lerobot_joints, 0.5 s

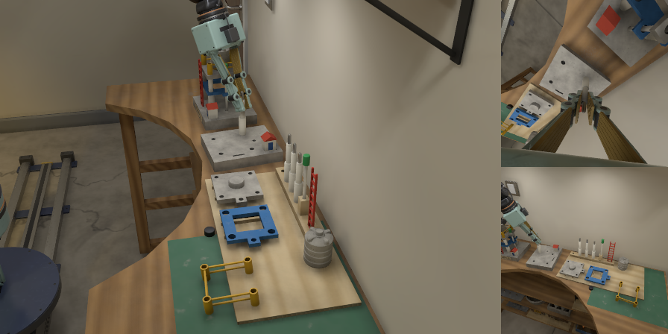R joints -1 36 100 -36 35 84, 891 -92 136, 25 -33 -91, 81 59 1, 13. Torso joints 24. Camera 662 -1455 772, 16 84 -53, 98 -19 -1
{"j1.pos": -1.4, "j2.pos": 36.0, "j3.pos": 100.0, "j4.pos": -36.2, "j5.pos": 34.6, "j6.pos": 83.6, "grip.pos": 8, "t1.pos": 23.7}

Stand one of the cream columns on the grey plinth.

{"j1.pos": -1.4, "j2.pos": 36.2, "j3.pos": 100.2, "j4.pos": -36.6, "j5.pos": 34.3, "j6.pos": 84.1, "grip.pos": 0, "t1.pos": 23.7}
